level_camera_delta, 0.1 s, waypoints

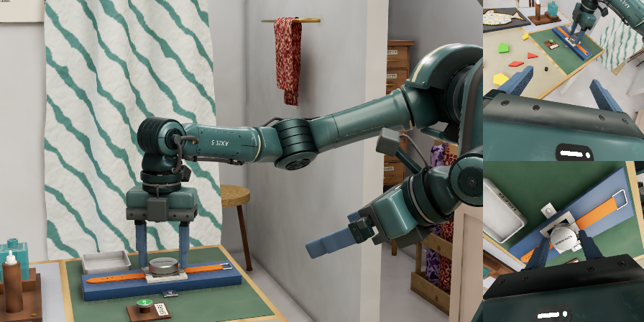R -135 389 1155, -1 100 -1, 100 1 -9, 57. L 125 272 912, -71 48 52, 56 -8 83, 110. Base. Camera 433, 0 19 98, 100 1 0

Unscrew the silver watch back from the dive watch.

R501500501500525499500 L500500500 B500500500
